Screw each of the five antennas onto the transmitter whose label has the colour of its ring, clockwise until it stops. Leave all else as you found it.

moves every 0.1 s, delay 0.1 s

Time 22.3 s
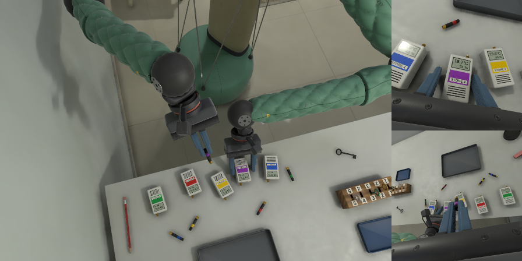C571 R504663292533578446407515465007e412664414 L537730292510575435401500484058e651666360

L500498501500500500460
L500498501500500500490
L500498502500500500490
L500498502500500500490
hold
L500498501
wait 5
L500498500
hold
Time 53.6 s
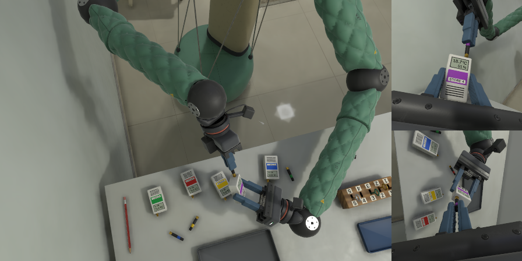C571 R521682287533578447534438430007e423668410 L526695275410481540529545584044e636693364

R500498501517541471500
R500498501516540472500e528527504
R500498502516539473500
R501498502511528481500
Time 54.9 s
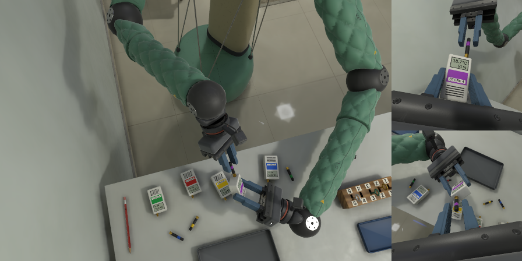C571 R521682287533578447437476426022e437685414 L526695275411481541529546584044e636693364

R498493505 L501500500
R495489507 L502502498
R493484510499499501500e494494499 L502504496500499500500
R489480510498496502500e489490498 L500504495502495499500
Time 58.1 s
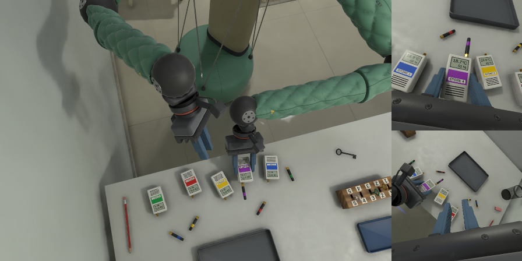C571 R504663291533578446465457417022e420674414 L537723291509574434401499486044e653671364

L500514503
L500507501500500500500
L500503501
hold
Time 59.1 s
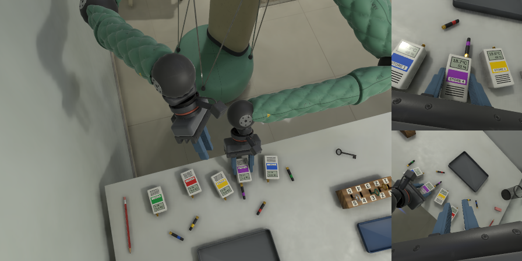C571 R504663291533578446465457417022e420674414 L537730292510576435401500484046e651676365

hold
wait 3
R498499501499495501500 L500492501e498504500
R496501500497490503500 L499485500e498501498
R492503499494482504500 L495477496500503500500e497496495
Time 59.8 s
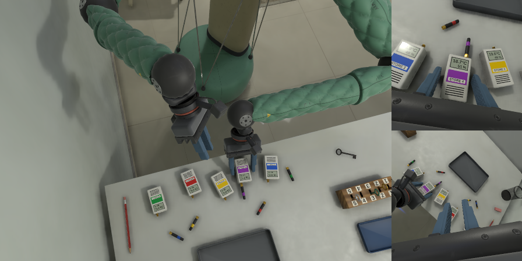C571 R504663291534578447468457416022e420674414 L537729292510576435401500485060e651675365

R489505498492473505500e487491502 L490473491500506500462
R486506496489466507500e473473501 L483477484501510500500
R484507496486462507500e465457500 L476483477501514501500
R482507495484462506500e477469500 L470489471500517501500
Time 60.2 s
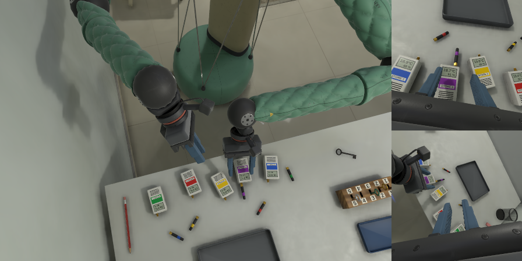C571 R500666290547575453504446416022e411669416 L533719288505576435400500493045e650672362

R483505496484464504500e497492499 L467494469499518501500
R485507497483465503500 L466496468499520501500
R485506496481466502500 L466496469498520502500
R484507497479466501500 L464497468496520502500
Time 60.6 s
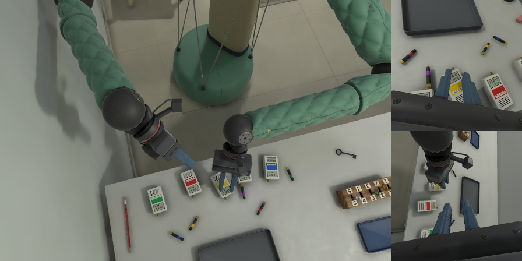C571 R493670287564569466547430446022e405662417 L519717274487576436402499519022e643675357

R485506498480469500500 L465497469495518502500e474517490
R487505498482473499500 L468497473495516502500e475516491
R491503499485479499500 L475497479495513502500e479512492
R494501500490488500500 L485497488496508501500e485510495
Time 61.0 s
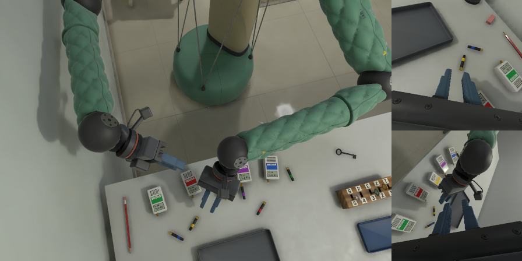C571 R486674285577561480561421494022e410666416 L504717260468572438411499545022e634679353

R498499501495494500500 L493497495498504501500e490507497
R499498502
hold
hold
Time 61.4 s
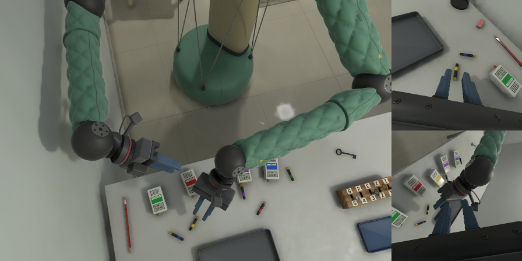C571 R485674285579559484560421509022e412666415 L500716256463570439414500552022e631680351

L499502500
L498506499
L497511497
L495515496
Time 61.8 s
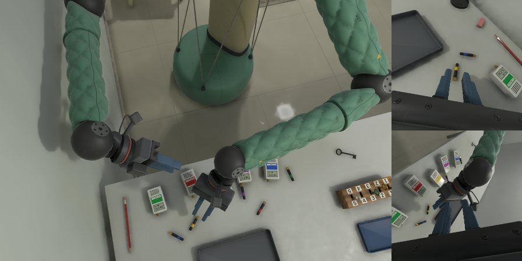C571 R485674285579559484561421508022e412666415 L500718256463570439414499552022e631681351

L495518495499501500500
L496518496
L498515498
L498511499
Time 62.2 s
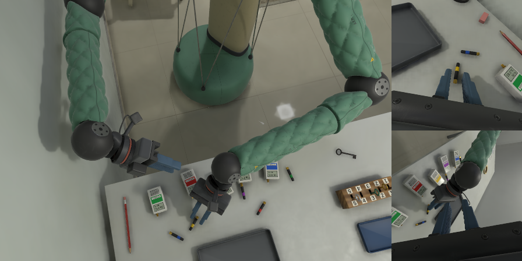C571 R485674285579559484561421508022e412666415 L498726253462569439415500552022e628685352

L499506500
L500503501
hold
hold
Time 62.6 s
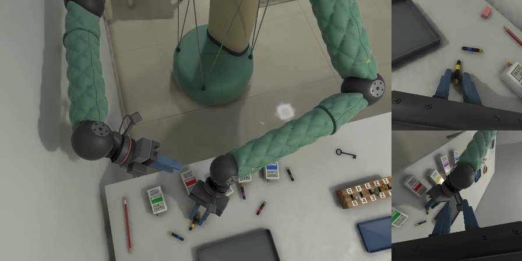C571 R485674285579559484561421508022e411666415 L497730253462569439415500552022e626687352

L500498501500500500478
hold
hold
hold
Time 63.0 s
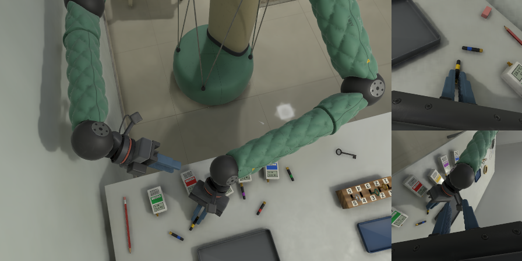C571 R485674285579559484561421508022e411666415 L497730253462569439415500552008e626687352

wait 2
L500492501
L500484501e495502498
L500473500498501501500
L500465500495502504500
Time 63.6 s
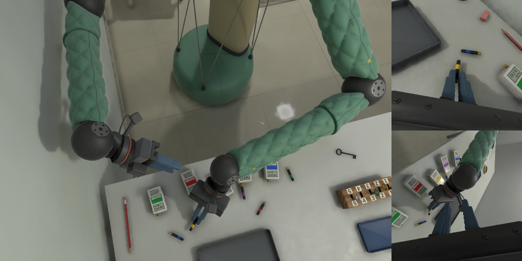C571 R485674285579559484561421508022e411666415 L497726252462569438415500553008e627686352

L500460500490505507500
L500458500485508510500
L499459501483512512500e518495510
L499461503482515513500e518495511
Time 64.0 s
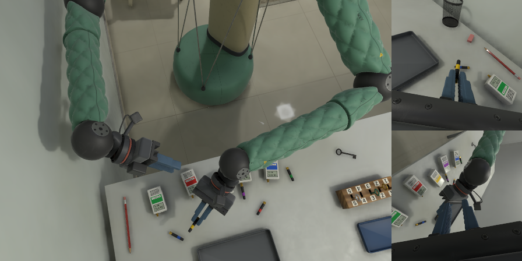C571 R485674285579559484561421508022e411666415 L497710252449553432420500560008e633681353

L499464508482517513500e519488508
L498465512483519512500
L498468517486522511500
L499471520488523509500
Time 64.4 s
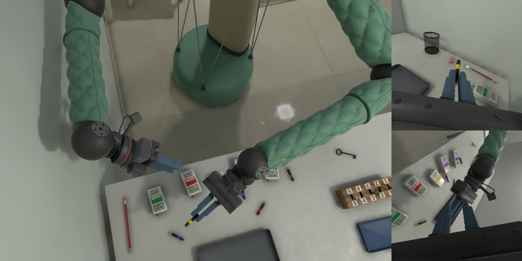C571 R485674285579559484561421508022e411666415 L496695255425526439438504579008e643674357

R500498500 L501478520491520506500
R501497499 L502483520493518504500
R503497498 L503486520495518503500e500457486
R505499497 L505487524496521502500e499467490
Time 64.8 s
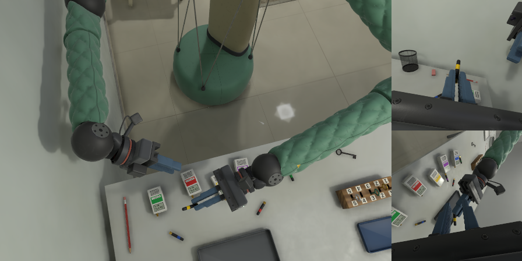C571 R485674284579559484561421508022e412666415 L496686263408512462463511592008e649651352

R507500495 L507489529496524500500
R509500495 L508492529496524499500
R510501496 L508495526498522498500
R507502498 L506497520499517498500
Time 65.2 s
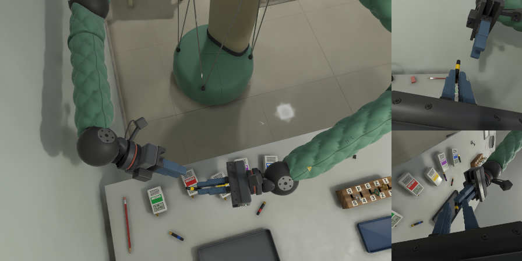C571 R489675281579559484561421508022e416665412 L499683274401510493494516599008e651638350

R504501500 L504498514499511498500
L501498507500505499500
L501498503500502500500
R500498502
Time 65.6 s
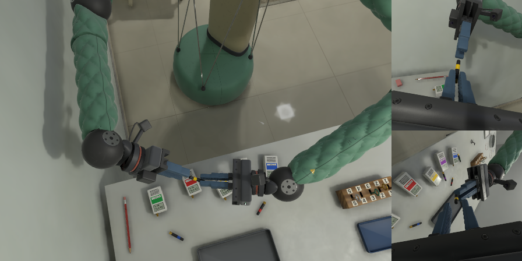C571 R490676280579559484561421508022e417665412 L500683278401513507509516598008e650637350

L500498501
hold
R502499501
R504501501
R507504500
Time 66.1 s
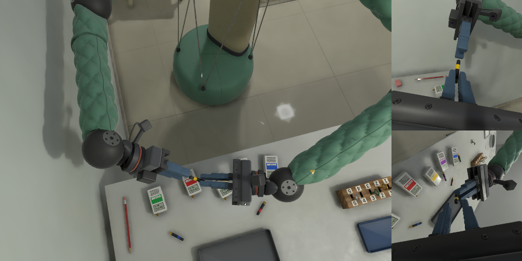C571 R491676280579559484561421508022e418665411 L500683278401512507509516598008e650637350

R509506499
R511507499
R511507499
R508505500
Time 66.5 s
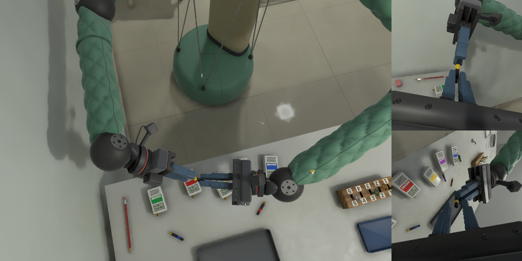C571 R495679279579559484561421508022e421666411 L500683278401512507509516598008e650637350

R505502501
hold
R501498502
R501498502500500500478
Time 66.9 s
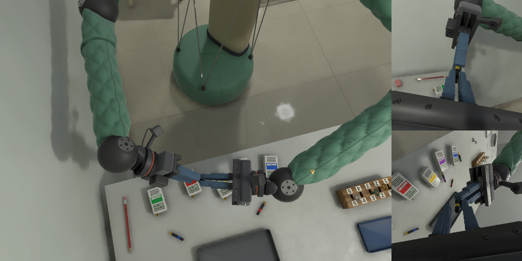C571 R497682279579559484561421508022e423667410 L500683278401512507509516598008e650637350

hold
hold
hold
hold
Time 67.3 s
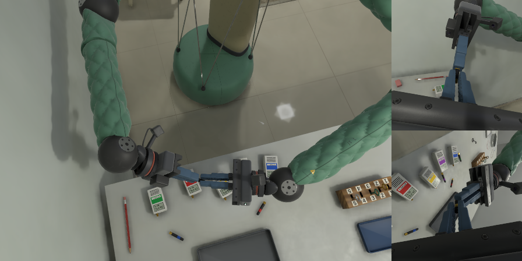C571 R497682279579559484561421508007e423667410 L500683278401512507509516598008e650637350

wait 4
L500498502500500500514
hold
hold
L500498501
hold
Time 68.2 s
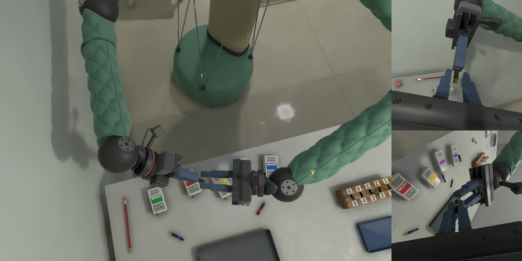C571 R497682279579559484561421508007e423667410 L500683278401512507509516598022e650637350

L502498501
L506498501
R499497502 L511498500500499499500
R497496502 L514499500500498499538
R495494503499499500500 L513501498502495498500
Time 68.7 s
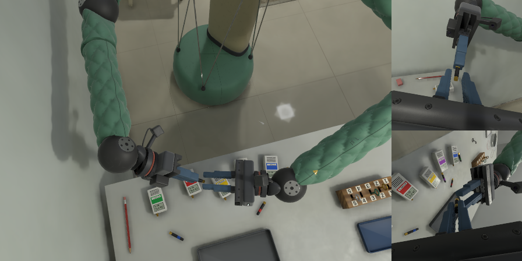C571 R497682279579559484561421508007e423667410 L503683278401513506508516598022e652636351

R493492504497498501500 L510503496504491497500
R492491504491494502500 L503506494507486496500
R493491504484489503500e502493496 L497509492509482495500
R496491504477482505500 L495511491510479494500
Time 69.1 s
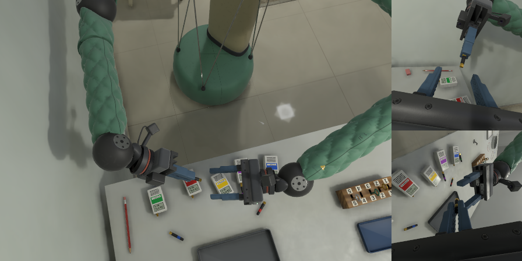C571 R495679280579559484561423516007e421666411 L507685276402517494496510599060e655631353

R498490504469477506500 L495511492511477494500
R500491504465474507500 L497511494512477494500
R500492504463473508500 L499512495512476495500
R501491504463473508500 L500511496510476496500
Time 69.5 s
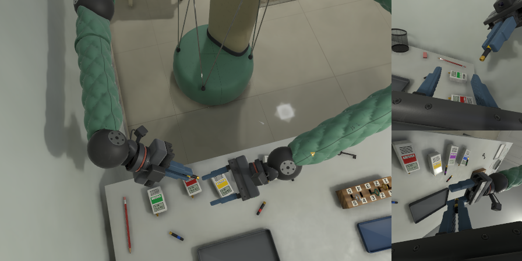C571 R493676281579559484554445564007e419666411 L505691271410529467464495593060e655631353

R500491505463473508500e506496495 L502514498510476496500
R500491505463472508500e505494495 L503512498510476496500
R500491504463472508500e507495496 L503511500511477496500
R500491504463472508500e508496496 L505512503511476496500
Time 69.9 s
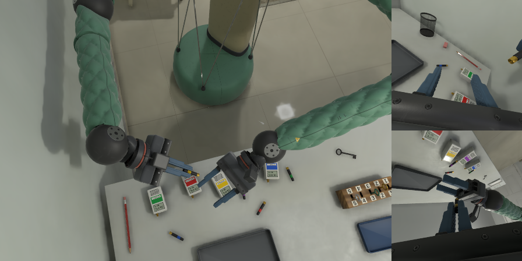C571 R493673282579559484523497597007e418666412 L505696269428540443434484573060e653634352

R500491505463472508500e507496496 L506512504510476496500
R500492505463473507500e507498495 L507512506509476496500
R501492504463473507500e507498496 L508511507509475496500
R501491504462472508500 L508512509509475496500
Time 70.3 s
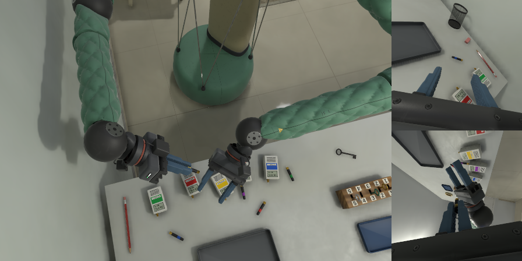C571 R493670283579559484480550584007e418666412 L508702270454554429412479542060e649640349

R500490504463472508500 L509512510509475496500
R500492504467475507500 L510511512508475495500
R500493504470478506500 L510511515508475494500
R500495503479485504500 L510511516507475493500
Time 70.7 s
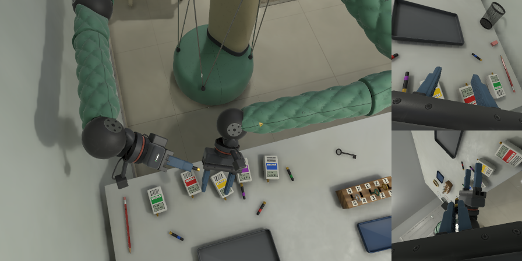C571 R494667284579559484448579532007e418666412 L512708274485565426402482504060e641650345

R500496503487491502500 L511511517507475492500
R500497502494495501500 L510510517506477493500
R500497502 L509508515505480493500
L506505512504485494500
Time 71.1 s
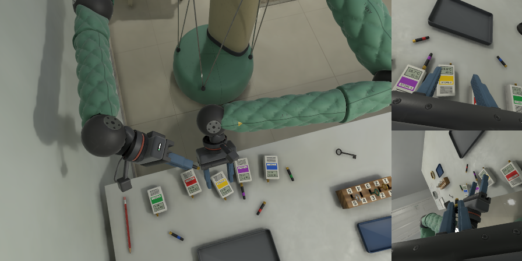C571 R493666284579559484441581505007e418667412 L517713280517572433406492468060e630660341

L503502508503490496500
R500498502499500500500 L502500505
hold
hold
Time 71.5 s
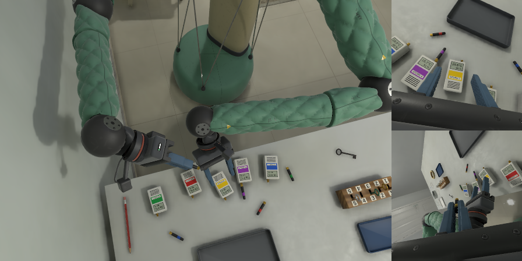C571 R494666284579559484441581505007e418667412 L518715284531574440412499453060e625665339

hold
L500501499
L500504498
L501509498
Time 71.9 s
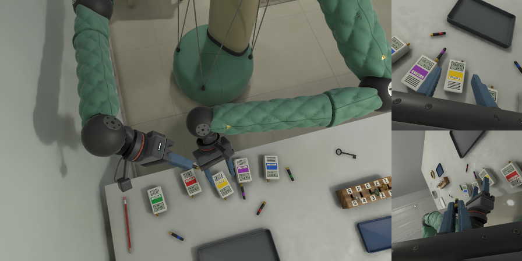C571 R494666285579559484441581505007e418667412 L519716283531574440412500453060e625665339

L502512497
L503514496
L503516496
L502515497
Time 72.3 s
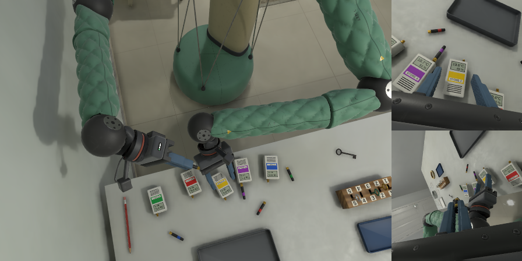C571 R494666285579559484441581505007e418667412 L520722281531574440412500453060e625666340

L501513499
L500509500
L500507500
L500504501
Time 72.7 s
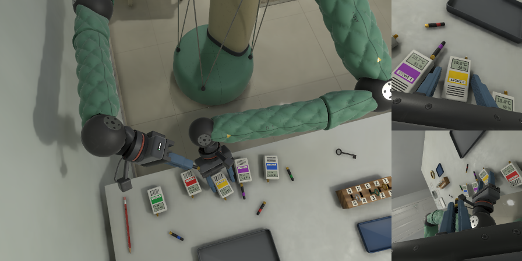C571 R494666284579559484441581505007e418667412 L520728280531574440412500453060e625668341

L500502501
hold
hold
L500498502500500500460
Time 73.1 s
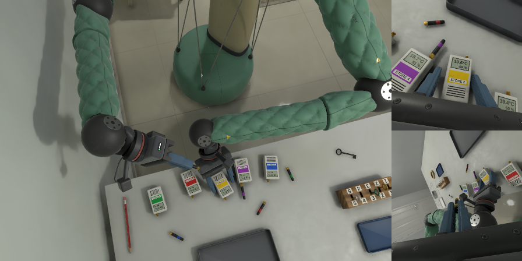C571 R494666285579559484441581505007e418667412 L520730280531574440412500453060e625669341

L500498502500500500460
L500498501500500500460
L500498501500500500490
L500498501500500500490
L500498501500500500490
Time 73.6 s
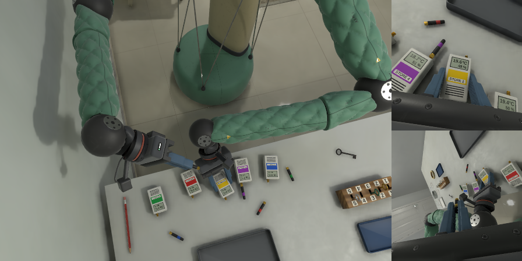C571 R494666285579559484441581505007e418667412 L520730280531574440412500453044e625669341

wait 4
L500492501
L500484501
L499476499499503501500
L497471497498506502500
